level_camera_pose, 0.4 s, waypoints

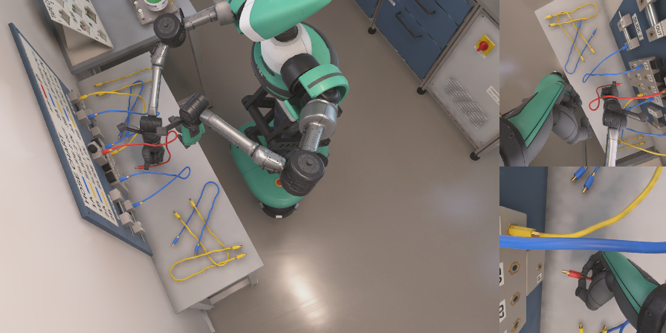R -418 1359 518, -14 56 -82, -12 81 58, 0, tips 18 37 105, 19 52 107, 6 45 62, -10 43 56, -22 42 51. L -259 1085 550, -59 61 52, -32 -77 54, 14, tips 17 -26 106, 17 -67 107, 7 -43 75, -10 -41 66, -21 -39 59. Base. Camera 2209, -2 93 36, 100 2 0
R396840380486556418488581558000t500500500i500500500m500500500r500500500l500500500 L435771387441561552468423554014t500500500i500500500m500500500r500500500l500500500 B500500500

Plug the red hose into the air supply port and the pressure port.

R389841375486555418489581557000t502521487i504480486m500500501l501499501 L443770389445563555470424557014
